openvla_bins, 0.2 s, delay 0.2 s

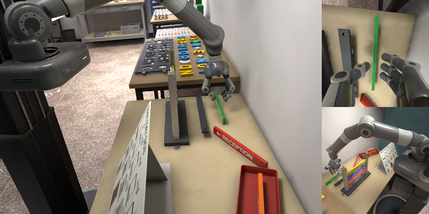R 275 -55 1179, 20 86 47, 98 -16 -12, 28, tips 0 -26 176, 30 25 178, 0 25 178, -30 25 178. Base. Camera 623, -9 -87 -48

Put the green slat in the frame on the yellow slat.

129 138 133 128 128 128 47 128 128 128 128 128 128 128 128 128 128 128 128 128 128 128
